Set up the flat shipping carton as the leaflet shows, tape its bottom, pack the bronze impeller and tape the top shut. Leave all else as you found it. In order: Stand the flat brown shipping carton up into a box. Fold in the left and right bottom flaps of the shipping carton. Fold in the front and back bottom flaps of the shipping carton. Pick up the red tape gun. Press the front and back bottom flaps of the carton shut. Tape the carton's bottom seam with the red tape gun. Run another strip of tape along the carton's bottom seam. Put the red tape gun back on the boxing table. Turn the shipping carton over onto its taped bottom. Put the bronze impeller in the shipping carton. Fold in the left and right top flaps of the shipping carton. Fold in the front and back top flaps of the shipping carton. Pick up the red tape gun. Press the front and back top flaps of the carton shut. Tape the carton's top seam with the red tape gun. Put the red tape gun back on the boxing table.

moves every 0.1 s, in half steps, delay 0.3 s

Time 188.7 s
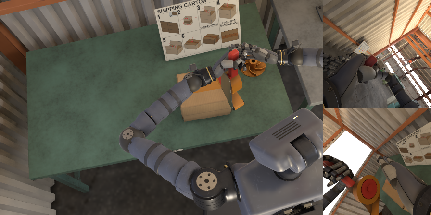C567 R550817422420499441441503580031t559602575i526643597m504653602r483644598l461619590e659779393 L549778403591479465467510406000t532423595i521392623m506461567r490467563l479464596e442792341

R490518484517506486500l499504495 L443498513501474498500
R488524477521508481500 L426498514501468498500
R486528476523508478500 L419498516503464500500
R486528476525508476500 L418498518503464497500
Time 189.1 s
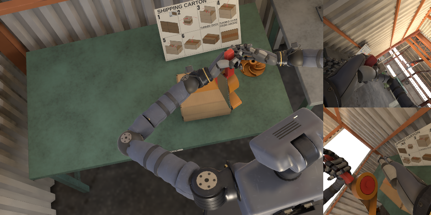C567 R549819421419506442442502582030t555604575i526644597m504653602r483645598l461618591e660778392 L544778405594478473475510404000t532423595i521392623m506461567r490467563l479464596e440793338

R485530477526510478500 L418498521503464497500
R485532477526510478500 L421498520503462497500
R486530476525508476500 L423498522503462497500
R486528476523508478500 L421498520503464497500
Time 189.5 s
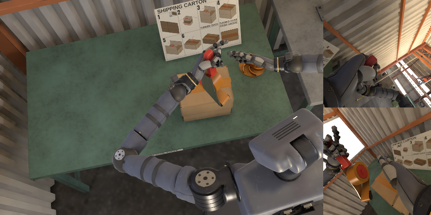C567 R546826416418529450447497585030t555604575i526644597m504653602r483645598l461620589e662779391 L527778410597476498501512401000t532423595i521392623m506461567r490467563l479464596e435799325

R485530474525510479500 L421498520503464497500
R485532474526510478500 L421498520501462496500
R486532476525510476500 L424498520501462496500
R486530476523508478500 L423498522501462496500
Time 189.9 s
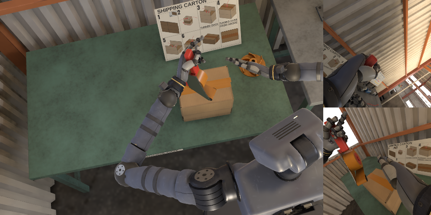C567 R542833412422550463452490587030t555604575i526644597m504653602r483645598l461620589e664786388 L509778416594473523528514405000t532423595i521392623m506461567r490467563l479464596e435809314

R485530474525508479500 L423498522501462496500
R483532476526510478500 L421500520502464494500
R483532476525510476500 L421504518502466494500
R483532476523510478500 L416512511500474490500
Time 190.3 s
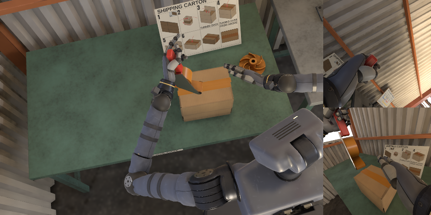C567 R540841407430568478455482588030t555604575i526644597m504653602r483645598l461620589e663800384 L492778422583471548553513416000t532423594i521392623m506461567r490467563l479464596e441822308

R483532473525508479500 L411524502501484483500
R483534473526508478500 L407532493504492480500
R480532473525508476500 L404538488503496477500
R480534473525510476500 L403538485503498477500
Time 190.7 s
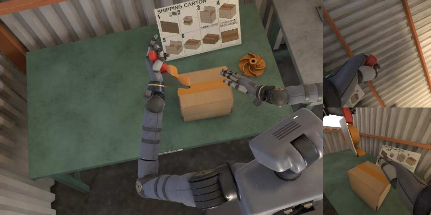C567 R537848403442581497458474587030t555604575i526644597m504653602r483645598l461620589e657809384 L473780426569465564570510430000t532423595i521392623m506461567r490467563l479464596e450832307

R483534473525510476500 L403542485502500476500e481484476
R485534474525508476500 L403540485503500474500e480482483
R483534476523508478500 L405540486503500474500e480478489
R483536476522508479500 L412544487503500477500e484482494
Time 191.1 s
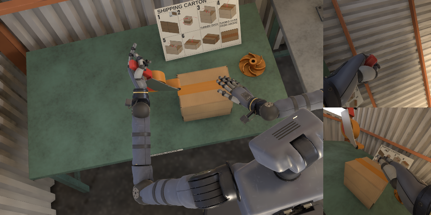C567 R533856398457589516458465584030t555604575i526644597m504653602r483645598l461620589e646819385 L452788424560453565573500432000t532423595i521392623m506461567r490467563l479464596e448831301

R487540479521508481500 L424552489502500478500e492490501
R491544485516506487500 L444570493501500480500e502502507
R496548492508502494500 L470584496501500486500e515516513
R501552496503500497500 L490598500500500487500
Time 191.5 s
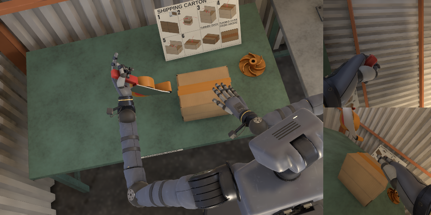C567 R530863394473591533457458580030t555604575i526644597m504653602r483645598l461620589e633827383 L432798421551441563572489431000t532423595i521392623m506461566r490467563l479464596e444826298

R501554498 L499600502500500487500
R501552498e497512487 L502588501500500490500
R501548498e495508491 L501566498501500493500
R501540498 L501538498
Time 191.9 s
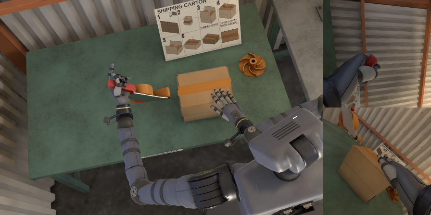C567 R529874393479590539456456578030t555604575i526644597m504653602r483645598l461620589e628832380 L425817421545436562570482431000t532423595i521392623m506461567r490467563l479464596e446829301

R501536498 L501514498500500497500
R503528500
R504524498l500501498 L502496501
R501522498i501498502r500499501l499500499
